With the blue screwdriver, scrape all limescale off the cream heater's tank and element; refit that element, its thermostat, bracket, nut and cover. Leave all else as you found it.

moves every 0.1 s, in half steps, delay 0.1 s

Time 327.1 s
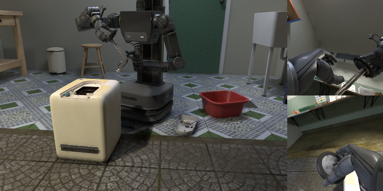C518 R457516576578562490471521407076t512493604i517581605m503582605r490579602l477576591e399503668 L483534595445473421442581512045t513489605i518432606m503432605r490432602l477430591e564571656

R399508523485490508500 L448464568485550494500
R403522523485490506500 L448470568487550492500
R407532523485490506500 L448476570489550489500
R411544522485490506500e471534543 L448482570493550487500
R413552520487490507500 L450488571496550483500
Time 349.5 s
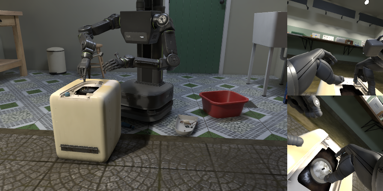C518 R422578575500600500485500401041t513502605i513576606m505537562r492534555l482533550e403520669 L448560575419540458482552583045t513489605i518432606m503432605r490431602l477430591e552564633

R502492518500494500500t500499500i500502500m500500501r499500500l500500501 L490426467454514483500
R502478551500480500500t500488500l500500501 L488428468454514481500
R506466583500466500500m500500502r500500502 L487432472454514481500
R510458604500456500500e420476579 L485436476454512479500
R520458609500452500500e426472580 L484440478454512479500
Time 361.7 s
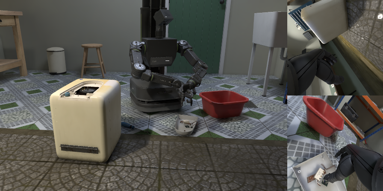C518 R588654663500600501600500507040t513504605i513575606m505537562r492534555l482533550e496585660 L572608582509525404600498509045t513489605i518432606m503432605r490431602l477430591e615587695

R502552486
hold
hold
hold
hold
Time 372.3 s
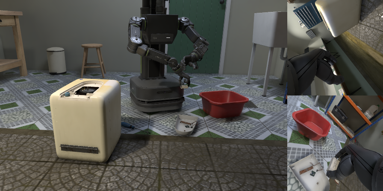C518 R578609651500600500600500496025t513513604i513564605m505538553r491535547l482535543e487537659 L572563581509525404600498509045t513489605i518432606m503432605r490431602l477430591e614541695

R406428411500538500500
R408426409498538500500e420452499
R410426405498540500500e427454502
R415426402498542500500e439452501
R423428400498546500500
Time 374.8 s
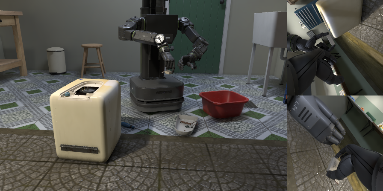C518 R542570588498600495543496410025t513513604i513564605m505538553r491535547l482535543e471517655 L565563580506525403600498506045t513489605i518432606m503432605r490431602l477430591e611541692

B504476435
B505475431
B505476433
B504478440
B503482451
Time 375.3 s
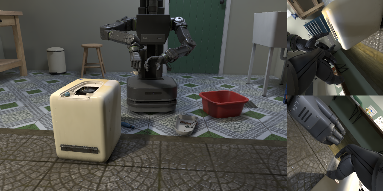C518 R491570586498600496521496402025t513513604i513564605m505538553r491535547l482535543e437517667 L512563572484525405599498483045t513489605i518432606m503432605r490431602l477430591e582541671

R502496502500500500500 L502496504 B502487466
B502494483
B506499489
B517501481
B531500464
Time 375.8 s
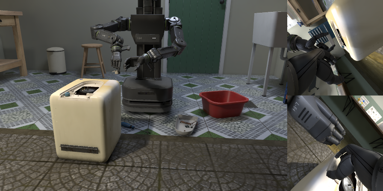C518 R467570589498600496510496401025t513513604i513564605m505538553r491535547l482535543e422517675 L486563573474525407596498472045t513489605i518432606m503432605r490431602l477430591e566541663

B543498450
B550498442
B551498441
B547498445
B539499454
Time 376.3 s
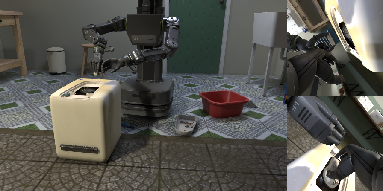C518 R435570578497600497492497400025t513513604i513564605m505538553r491535547l482535543e407517671 L451563559458525413590498456045t513489605i518432606m503432605r490431602l477430591e546541634

B528499467
B513500484
hold
hold
hold
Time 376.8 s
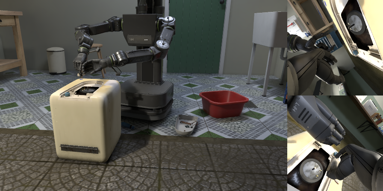C518 R417570575497600497483496402025t513513604i513564605m505538553r491535547l482535543e397517671 L430563554449525418585498447045t513489605i518432606m503432605r490431602l477430591e533541619

hold
hold
hold
R500480504
R497472506
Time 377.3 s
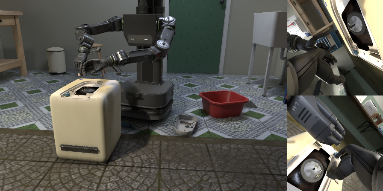C518 R417570575497600497483496402025t513513604i513564605m505538553r491535547l482535543e397517671 L431563554449525418585498447045t513489605i518432606m503432605r490431602l477430591e533541620

R497500506
R497544506
R500584504
R500598504
R500574504
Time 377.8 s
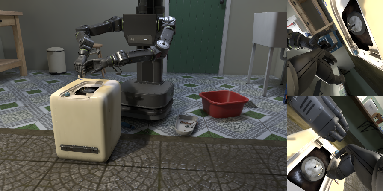C518 R416575576497600497483496402025t513513604i513564605m505538553r491535547l482535543e397519671 L431563554449525418585498447045t513489605i518432606m503432605r490431602l477430591e533541620

R502544504
R502516502
hold
hold
hold
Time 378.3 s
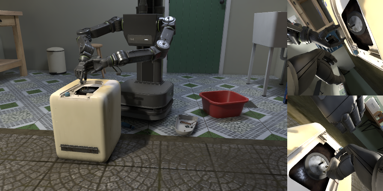C518 R416583576496600497483496402025t513513604i513564605m505538553r491535547l482535543e399524671 L431563554449525418585498447045t513489605i518432606m503432605r490431602l477430591e533541620

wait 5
R502510502504504498500
R502520502508508499500
R502530502510510499500
R502530500510510499500e522506480
R502524500
R500516498
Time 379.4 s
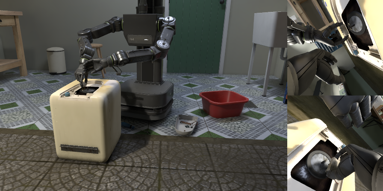C518 R417588576497600502478502402025t513513604i513564605m505538553r491535547l482535543e401525669 L431563554449525418585498447045t513489605i518432606m503432605r490431602l477430591e533541620

R502508498
R504504500
hold
R504500504
hold
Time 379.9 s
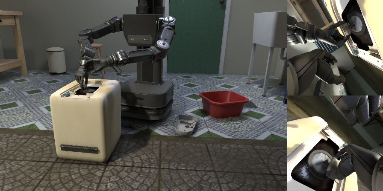C518 R417590576497600503477503403025t513513604i513564605m505538553r491535547l482535543e403526668 L431563554449525418585498447045t513489605i518432606m503432605r490431602l477430591e533541620

R499498506
hold
R498500504
R498500500
R498500498
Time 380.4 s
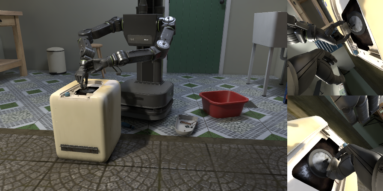C518 R417590577497600503477503403025t513513604i513564605m505538553r491535547l482535543e402526668 L431563554449525418585498447045t513489605i518432606m503432605r490431602l477430591e533541620

hold
R502498498
R502500498
R504500498
R504500500
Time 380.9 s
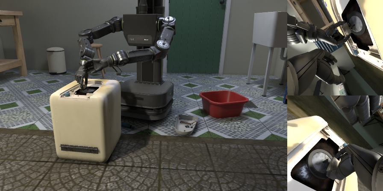C518 R416590576497600503477503403026t513513604i513563605m505538553r491535547l482535543e403526668 L431563554449525418585498447045t513489605i518432606m503432605r490431602l477430591e533541620

R504500504
hold
R499500506
hold
R498500504
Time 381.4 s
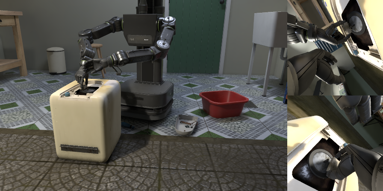C518 R417590577497600503477502403025t513513604i513564605m505538553r491535547l482535543e403526668 L431563554449525418585498447045t513489605i518432606m503432605r490431602l477430591e533541620

R498500502
R498500500
hold
R502500500
hold
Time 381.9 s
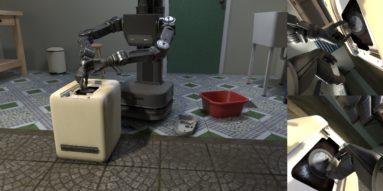C518 R416591576497600503477503403025t513513604i513564605m505538553r491535547l482535543e403526668 L431563554449525418585498447045t513489605i518432606m503432605r490431602l477430591e533541620

hold
hold
hold
hold
hold
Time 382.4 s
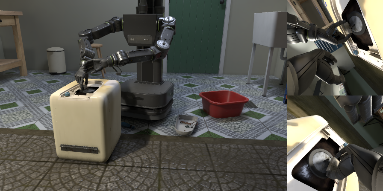C518 R417591576497600503477503403025t513513604i513564605m505538553r491535547l482535543e403526668 L431563554449525418585498447045t513489605i518432606m503432605r490431602l477430591e533541620

R502498502
hold
hold
hold
hold
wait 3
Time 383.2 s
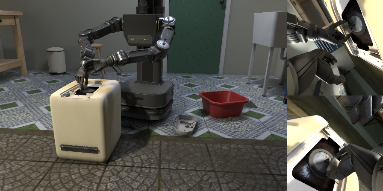C518 R417591577497600503477503403025t513513604i513564605m505538553r491535547l482535543e403526668 L431563554449525418585498447045t513489605i518432606m503432605r490431602l477430591e533541620

hold
R500502502
R500504502
hold
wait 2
R500500502
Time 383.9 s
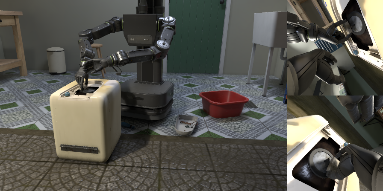C518 R417591577498600503477502403025t513513604i513564605m505538553r491535547l482535543e403527668 L431563554449525418585498447045t513489605i518432606m503432605r490431602l477430591e533541620

hold
hold
Rt500511498i501488498
Rt499500500i500499500
Rt500499500i500501500
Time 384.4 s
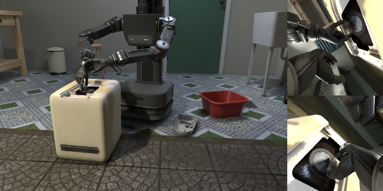C518 R417592577497600503477503403026t513513604i513564605m505538553r491535547l482535543e403527668 L431563554449525418585498447045t513489605i518432606m503432605r490431602l477430591e533541620

Rt500498500i500501500
Rt500498500i500502500
Rt500497500i500502500
Rt500494500i500507500m500499504r500499503l500500501
Ri500506500m500498506l501498503
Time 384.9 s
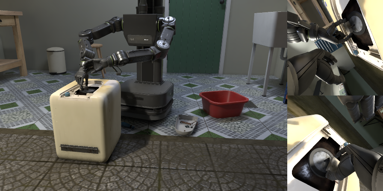C518 R417592577497600503477503403031t513509604i513568605m505538553r491535547l482535543e403527668 L431563554449525418585498447045t513489605i518432606m503432605r490431602l477430591e533541620

Rt499497500i500504500m500499507r500498504l500498504
Rm500500505r500500505l500499502
R498486502498500498500m500500504r500500504l500500502
R490464503494500495500
R485456504493500495500r500500502
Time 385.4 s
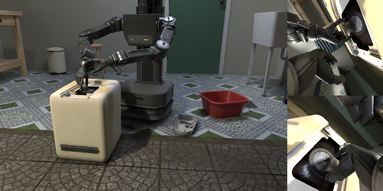C518 R416591577498600503477502403037t513505604i513573605m505536561r492534554l482533547e403527668 L431563554449525418585498447045t513489605i518432606m503432605r490431602l477430591e533541620

R489464505494500495500l500500501
R494480503l500500501
Rl500500501
Rl500500501
Rl501500501
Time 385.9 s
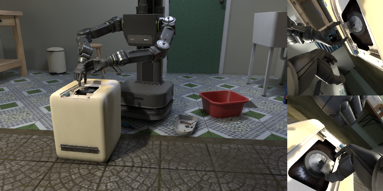C518 R415586577500600500477500403037t512505604i513573605m505536562r492534555l482533549e400525671 L431563554449525418585498447045t513489605i518432606m503432605r490431602l477430591e533541620

hold
Rt500505500i500495500
Rt500511500i500489500l500500501
Rt500512500i500489500
Rt500511500i500488500
Rt500510500i500492500
Rt500508500
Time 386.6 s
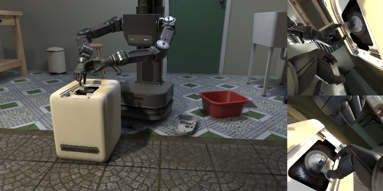C518 R415586577500600500477500403020t512517605i513561606m505536562r492534555l482533550e399525671 L431563554449525418585498447045t513489605i518432606m503432605r490431602l477430591e533541620

Rt500503500i500495500
Ri500498500
Rt501509498i501489497m500500499r500500499l500500499
Rt500502500i500499500m500500501r500500501l501500500
Rt501507498i501492498m500501500r500500499l500500499
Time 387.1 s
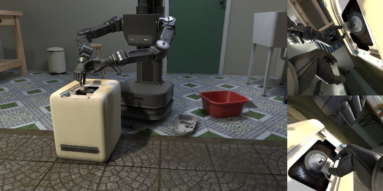C518 R415586577500600500477500403008t513524604i513553605m505536562r492534555l482533550e399525671 L431563554449525418585498447045t513489605i518432606m503432605r490431602l477430591e533541620

Rt499497501i499504501m500500501r500500501l500500501
hold
hold
R500510500t500499500
R500520500
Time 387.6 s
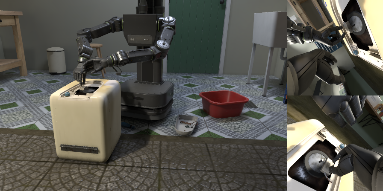C518 R415586577500600500477500403007t512525605i513552605m505536563r492534556l482533551e399525671 L431563554449525418585498447045t513489605i518432606m503432605r490431602l477430591e533541620

R502524500
R502522502l500500499
R502518502
R502522502
R502528502
